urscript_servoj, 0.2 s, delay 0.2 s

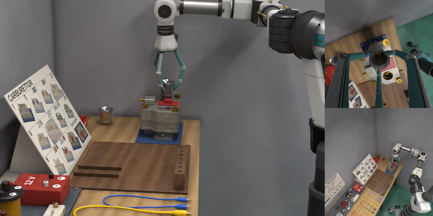R joints 87 125 -85 94 -94 94 54, 128 -716 156, -9 -7 -99, -9 99 -6, 38, tips 0 -23 198, 22 14 199, -23 14 199. Torso joints 397. Base. Camera 1109 966 644, -48 -83 -28, -87 49 2
servoj([1.5140, 2.1798, -1.4801, 1.6383, -1.6339, 1.6369, 0.9358])
rq_move(200)
set_thumb([0.000, -0.023, 0.198])
set_index([0.022, 0.014, 0.199])
set_middle([-0.023, 0.014, 0.199])
set_torso([0.397])
set_base([0.000, 0.000, 0.0000])

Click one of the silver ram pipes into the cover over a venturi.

servoj([1.5213, 2.1706, -1.5026, 1.6024, -1.6081, 1.6275, 0.9096])
rq_move(221)
set_thumb([0.000, 0.007, 0.188])
set_index([-0.021, -0.013, 0.177])
set_middle([0.020, -0.011, 0.178])
